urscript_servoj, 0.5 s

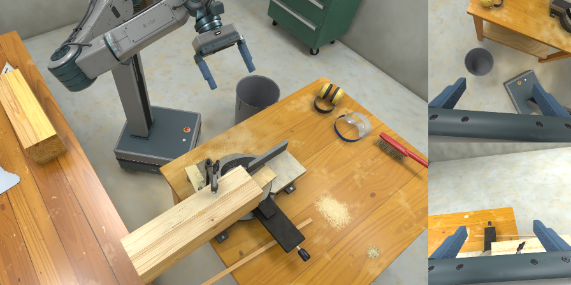R joints 25 91 121 50 -94 -112, 494 -606 1421, 56 -60 -57, -73 -68 0, 110. L joints 8 110 125 -62 62 0, 444 387 1322, 28 -29 -92, -52 -84 11, 110. Torso joints 893. Camera 525 -1190 1962, -6 56 -82, 99 17 4
servoj([0.4334, 1.5952, 2.1155, 0.8758, -1.6392, -1.9569]) # right
rq_move(0) # right
servoj([0.1387, 1.9212, 2.1763, -1.0899, 1.0892, 0.0024]) # left
rq_move(0) # left
set_torso([0.893])

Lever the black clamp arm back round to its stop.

servoj([0.0636, 1.3291, 2.1503, 0.5580, -1.6829, -1.6864]) # right
servoj([0.1484, 1.9103, 2.1789, -1.0969, 1.1009, 0.0089]) # left
